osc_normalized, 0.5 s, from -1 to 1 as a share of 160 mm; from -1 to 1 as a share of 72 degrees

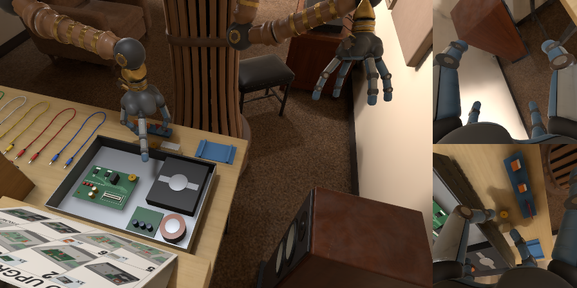R 529 -161 81, 10 2 -100, -11 99 1, 52, tips 0 -42 179, 146 0 157, 0 30 179, -146 0 158. L 503 488 229, 58 0 -82, 0 -100 0, 195, tips 0 110 179, 110 0 179, 0 -110 179, -110 0 179. Base. Camera 1125 76 753, -63 -1 -78, -2 100 0

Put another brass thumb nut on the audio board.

[0.043, 0.012, -0.193, -0.005, -0.006, 0.040, 0.80, 0.000, 0.074, -0.019, -0.012, 0.001, 0.012, 0.000, -0.071, -0.031, 0.011, 0.000, 0.013, 0.000, 0.000, 0.000, 0.000, 0.000, 0.000, -1.00, 0.000, 0.000, 0.000, 0.000, 0.000, 0.000, 0.000, 0.000, 0.000, 0.000, 0.000, 0.000, 0.000, 0.000, 0.000]
